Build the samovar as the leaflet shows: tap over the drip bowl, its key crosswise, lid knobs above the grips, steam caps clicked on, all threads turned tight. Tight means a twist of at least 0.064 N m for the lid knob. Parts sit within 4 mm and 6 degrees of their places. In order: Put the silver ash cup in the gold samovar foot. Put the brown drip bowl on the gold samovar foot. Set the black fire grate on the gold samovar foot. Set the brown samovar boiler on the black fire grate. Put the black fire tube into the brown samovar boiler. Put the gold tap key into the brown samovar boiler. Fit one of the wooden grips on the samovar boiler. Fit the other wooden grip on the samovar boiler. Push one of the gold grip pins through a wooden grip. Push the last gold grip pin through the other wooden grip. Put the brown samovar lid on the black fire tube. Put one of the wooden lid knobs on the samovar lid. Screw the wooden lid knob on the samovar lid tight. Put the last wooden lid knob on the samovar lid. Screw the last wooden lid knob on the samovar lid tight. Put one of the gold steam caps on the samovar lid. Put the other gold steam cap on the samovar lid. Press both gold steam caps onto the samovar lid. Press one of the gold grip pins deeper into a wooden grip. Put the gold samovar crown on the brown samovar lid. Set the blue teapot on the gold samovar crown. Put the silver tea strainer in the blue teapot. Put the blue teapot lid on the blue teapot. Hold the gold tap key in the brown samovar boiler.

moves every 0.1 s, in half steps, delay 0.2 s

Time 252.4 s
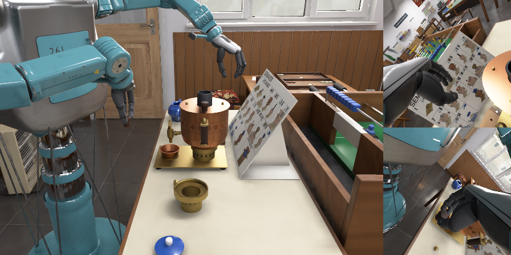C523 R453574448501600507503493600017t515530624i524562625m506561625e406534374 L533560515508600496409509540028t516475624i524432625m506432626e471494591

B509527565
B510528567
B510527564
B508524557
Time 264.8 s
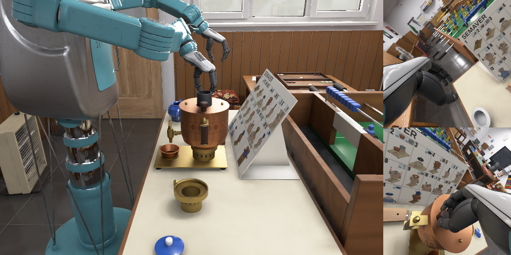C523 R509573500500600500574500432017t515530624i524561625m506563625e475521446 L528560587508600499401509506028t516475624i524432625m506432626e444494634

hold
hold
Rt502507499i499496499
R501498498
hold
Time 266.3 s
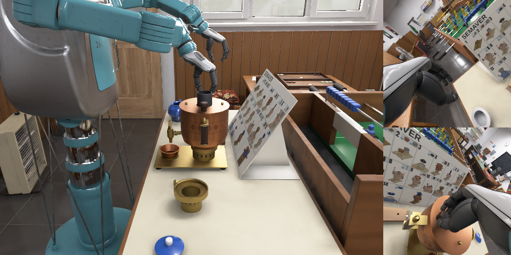C523 R509573500499600500594501466021t516528624i524563625m507564625e475516439 L528560587509600499401509506028t516475624i524432625m506432626e444494634

R498500499500388500500t500497500
R500498500502388501500t500499500i500503500
R500500500502394501500m500501500e479472437
R501500498502402501500
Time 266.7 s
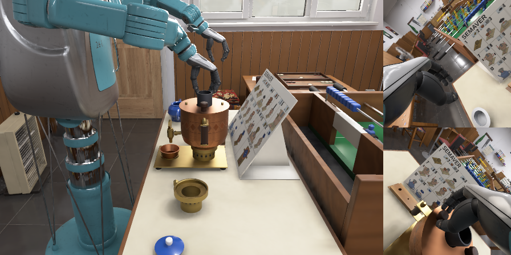C523 R509573500499600499594501535028t516525624i524567625m507568625e471512420 L528560587509600499401509506028t516475624i524432625m506432626e444494634

R501500498502412501500i500501500
R503498499502420501500t499500500
R504498500503426499500
R504498502503428499500
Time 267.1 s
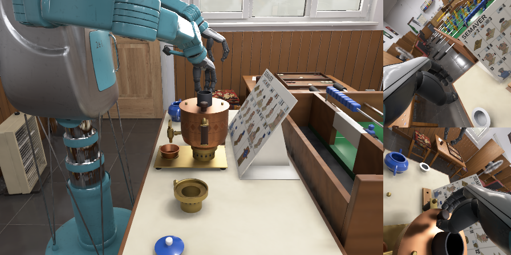C523 R508573499499600499552502585029t516525624i524569625m507568625e469506415 L528560587509600499401509506028t516475624i524432625m506432626e444494634

R502500501502424501500e503546520
R500500500502420501500e505566534
R499502497500412500500
R499502497500400500500t499498500
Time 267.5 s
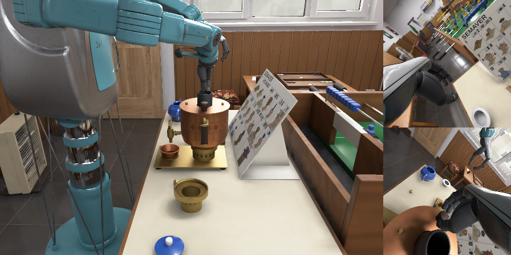C523 R509572500499600500493500600027t516527624i524569625m507568625e470514419 L527560587509600499401509506028t516475624i524432625m506432626e444494634

R500502500500390500500t499497500
R501502503500388500500t500499500
R499498502500416500500
R499498502500460500500
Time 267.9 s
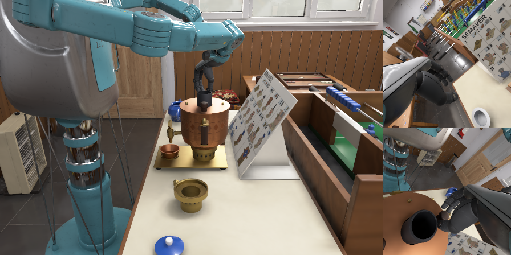C523 R509573500499600501426499567029t515524624i524569625m507569625e475517440 L528560587508600499401509506028t516475624i524432625m506432626e444494634

hold
hold
hold
R500500500498500499500
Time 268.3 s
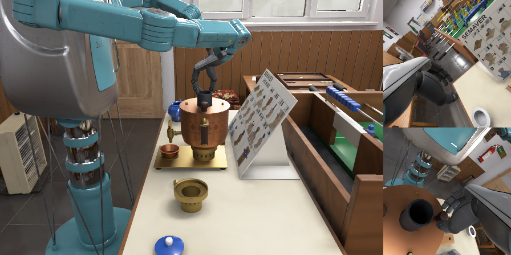C523 R509572500499600501420499560029t515525624i524569625m507569625e476517446 L528560587509600499401509506028t516475624i524432625m506432626e444494634

Rt500503500i500497500m500497500
Rt500505500i500496500m500495500
R500500500500502500500i500495500m500495500
Rt500501500i499500500m499500500
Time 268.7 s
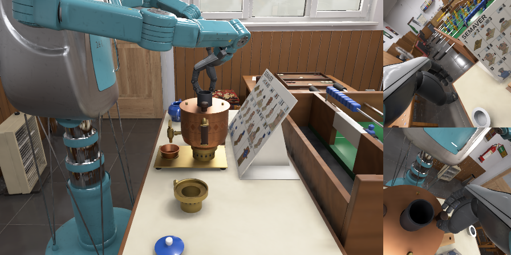C523 R509572500499600500420499560025t515527624i524567625m507566625e476516446 L528560587509600499401509506028t516475624i524432625m506432626e444494634

R499500502500502500500t500503499i499500500m500500499
R500500500500504500500t501507498i499498499m500498499
R500500500500512500500t501508498i500497499m500497499
R500502500498548499500t501508498i500496499m500497499e495502441
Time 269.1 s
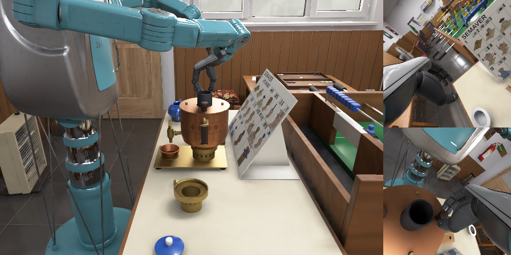C523 R509572500499600500421499561020t515529624i523565625m506564625e476517446 L528560587509600499401509506028t516475624i524432625m506432626e444494634

R500502500498584499500m500497499
R499500497500604500500
R500500500502608501500e472494395
R500500500502600501500m500497499
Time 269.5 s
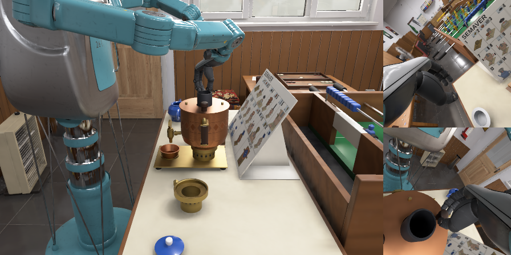C523 R509573500500600499471501596017t515531623i524564625m506563624e473518429 L528560587509600499401509506028t516475624i524432625m506432626e444494634

R500500500500592500500
R500500500500586500500
R498500499503582499500e489488474
R498500499503580499500
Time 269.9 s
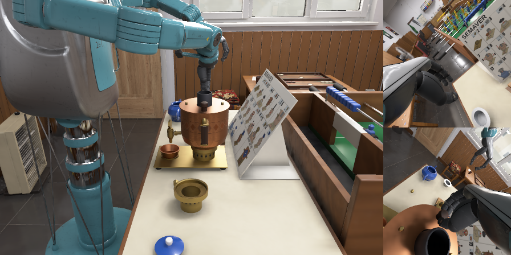C523 R509573500499600498529502596017t515531623i524564625m507563624e469513415 L527560587509600499401509506028t516475624i524432625m506432626e444494634

R499500502502584501500
R499500502500592500500
R502500501500600500500
R502500501500606500500
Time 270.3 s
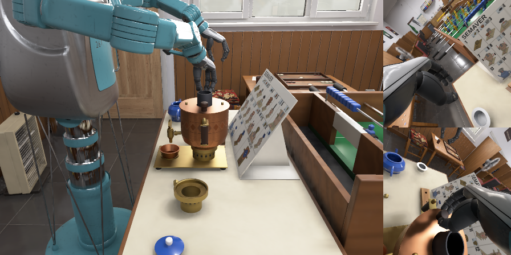C523 R508573500499600500579501562017t515531623i524564625m507563624e468515415 L528560587509600499401509506028t516475624i524432625m506432626e444494634

R502500501498610499500e524526578
R502500501498612499500
R502500501497614501500e518522602
R500500500497614501500e517498604
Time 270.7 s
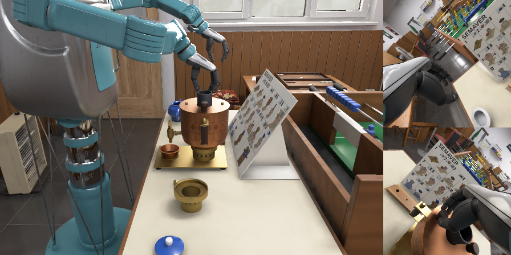C523 R509573500500600501599500489017t515531623i524564625m507563624e472521429 L528560587508600499401509506028t516475624i524432625m506432626e444495634

R498500499497592501500e516478585
R498500499497550501500
hold
hold
